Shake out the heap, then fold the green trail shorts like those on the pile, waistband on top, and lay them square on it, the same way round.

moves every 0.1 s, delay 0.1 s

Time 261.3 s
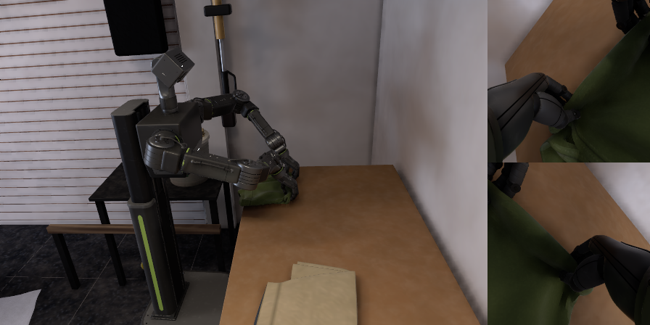C526 R529723607487599501599513494006t515536602i517555605m503554605r489552603l476551592e488657537 L536723644488599503404487526001t516468604i522454606m504456606r489460603l477460592e478639701

L499501500500500501500t499476489i493513494m499509496r501500499l500498500
L499500499501500502500t497487496i494507497m498504497r501496499l499496500
L499498499501500503500t496502500i496497499m498494499r500490499l499490500
L499497500502500504500t497500500i499500499m500497499r500494500l500494500
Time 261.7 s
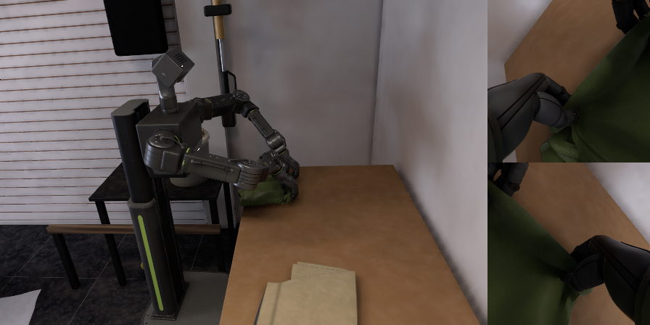C526 R529723607487599501599513494006t515536602i517555605m504554605r489552603l476551592e488657537 L536723644487599503404486526001t516468604i518453606m503456606r489459602l477459592e479639701

L499497500502500504500t497506500i499496499m500493499r500492500l501490500
L499496500502501504500t497503500i499499499m501497499r500497500l500496500
L499496499501500504500t498509500i500493500m501493500r500492500l500493500
L498497499501500505500t499506500i500496500m500498501r500497500l500497500
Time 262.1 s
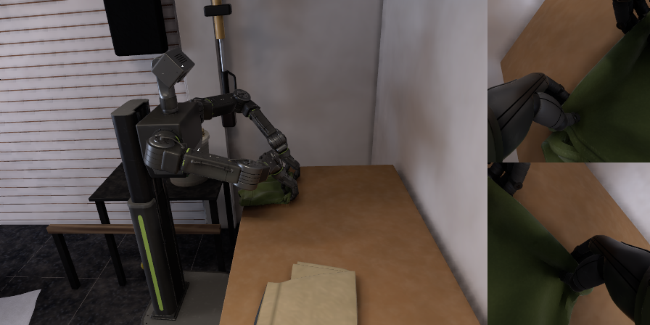C526 R529723607487599501599513494006t515536602i517555605m504554605r489552603l476551592e488657537 L536722644482598505405481526010t513472604i517449605m503449605r489450602l477448592e480638700

L497498499501500505500t500508500i500491500m500494501r500493500l500492500
L497498499502500504500t501501500i500498500m500498500r500498500l500497500
L496498499502500504500t501505500i500495500m500493500r500493500l500493500
L496498499502500504500t501501500i500501500m500498500r500497500l500498500
